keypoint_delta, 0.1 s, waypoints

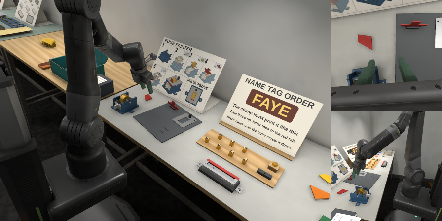R -51 596 1045, 26 93 26, 70 0 -71, 48. Camera 714, 4 57 82, 100 -7 0

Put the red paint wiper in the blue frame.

R577510504509499501503499495
